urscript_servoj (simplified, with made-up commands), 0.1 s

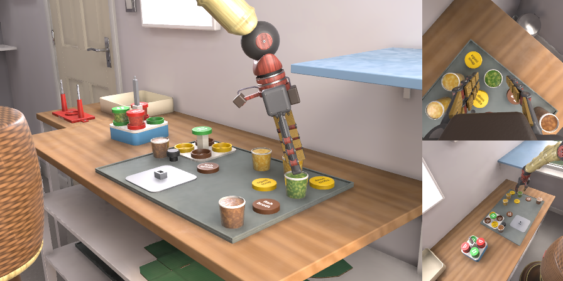R joints 38 39 29 69 -5 28 14, 624 -474 895, 18 -20 -96, -74 -67 0, 70. Torso joints 283. Base. Camera -173 -1149 1259, 61 74 -29, 76 -64 -4
servoj([0.6596, 0.6777, 0.5003, 1.1962, -0.0888, 0.4931, 0.2488])
rq_move(119)
set_torso([0.283])
set_base([0.000, 0.000, 0.0000])

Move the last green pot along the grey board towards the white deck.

servoj([0.6600, 0.7065, 0.5068, 1.1792, -0.1017, 0.4644, 0.2602])
set_base([0.000, 0.000, 0.0001])
